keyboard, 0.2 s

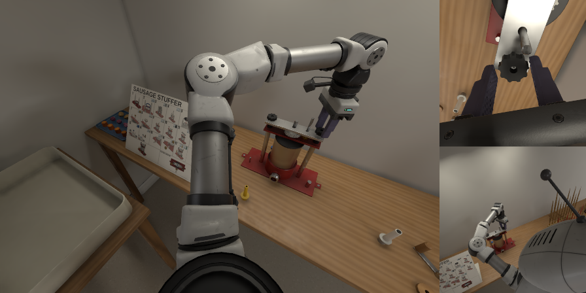R 322 356 436, 0 100 -1, 4 1 100, 39. Base. Camera 616, 0 70 71, 100 0 0

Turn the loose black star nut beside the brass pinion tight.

> d1 f5
